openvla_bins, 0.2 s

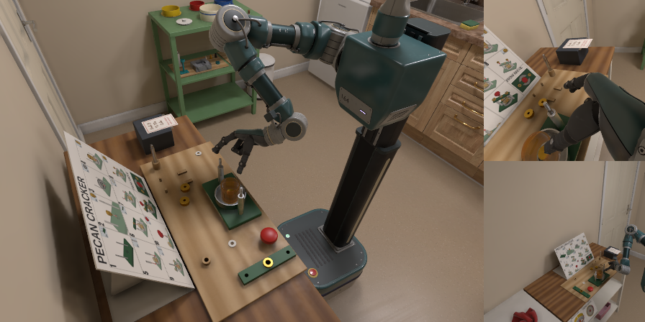R -42 -5 904, -61 79 7, -63 -54 55, 96, tips 15 -12 123, 23 105 125, 6 106 126, -9 40 66, -21 39 59. Base. Camera 746, 2 -71 -70

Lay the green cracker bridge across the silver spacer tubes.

128 113 112 128 127 127 214 128 140 129 128 118 129 128 119 128 128 128 128 128 128 128 128 128 128
